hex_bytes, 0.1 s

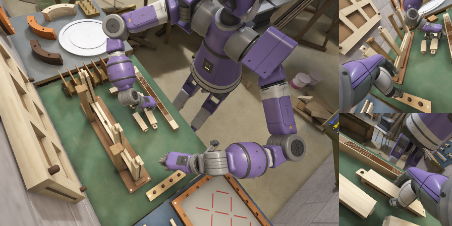R 11 905 545, 0 100 0, 89 0 46, 27, tips 15 26 124, 24 68 125, 5 68 125, -10 40 62. L 131 744 200, 0 100 0, 97 0 -25, 46, tips 15 -16 125, 23 -77 126, 7 -77 125, -10 -40 66. Base. Camera 927, 13 85 50, 99 -15 0

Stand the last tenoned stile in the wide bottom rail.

800800800800800800DDD8008008008008008008008008008008007EC80080080080080080084E800800800800800800800800800800800800800800800
